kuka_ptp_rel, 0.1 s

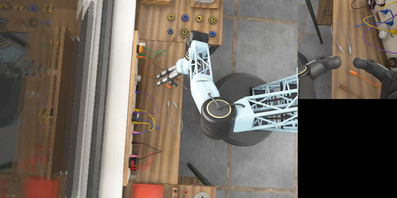R joints -16 89 -52 107 -69 -101 89, 624 -66 141, 21 71 -67, 98 -15 15, 24, tips 0 -25 158, 30 124 158, 0 22 160, -30 124 157. Torso joints 805. Base. Camera 792 120 1467, 0 -9 -100, -100 -3 1

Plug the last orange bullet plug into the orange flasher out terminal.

PTP_REL {A1 0.50, A2 0.97, A3 -1.10, A4 -2.29, A5 -2.20, A6 -0.45, A7 -1.46}
GRIP(23.6)
